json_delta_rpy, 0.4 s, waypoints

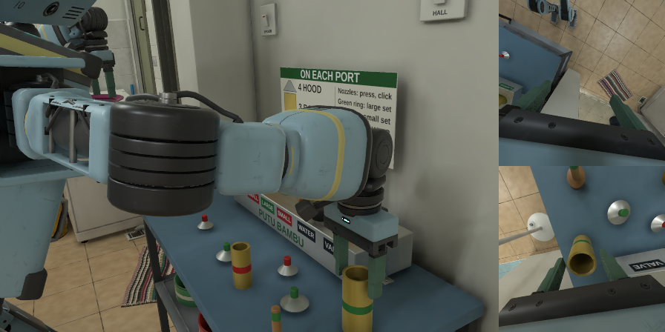R 374 -593 97, 0 0 -100, 24 97 -1, 64. L 362 300 347, 0 1 -100, 0 100 1, 110. Base. Camera -90 -898 463, 61 73 -30, 75 -66 -7

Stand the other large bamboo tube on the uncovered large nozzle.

{"right": {"position": {"x": 0.0, "y": 0.0, "z": -15.2}, "rotation": {"roll": 0.0, "pitch": -0.3, "yaw": -0.6}}, "left": {"position": {"x": 0.2, "y": 0.2, "z": -0.2}, "rotation": {"roll": -0.4, "pitch": 0.2, "yaw": 0.0}}, "base": {"forward": -0.3, "left": -0.3, "turn_left": 0.0}}
